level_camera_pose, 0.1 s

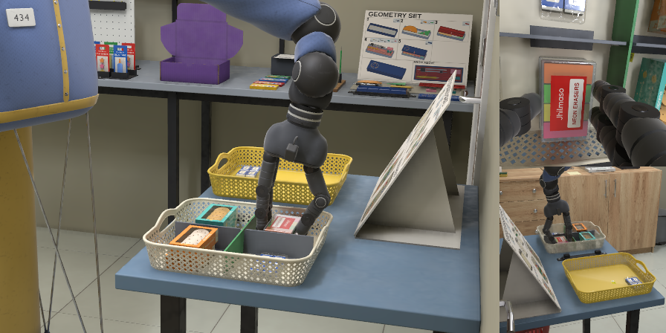R 59 476 1415, -22 97 5, -94 -23 24, 47, tips 0 -51 178, 15 18 190, -15 18 190. Base. Camera 532, 1 26 96, 100 -2 0
R515619604478597505406477524047t500500500i500500500m500500500 B500500500

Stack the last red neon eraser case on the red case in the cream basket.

R515621604478598505405478524032t500508499i500495499m500493499
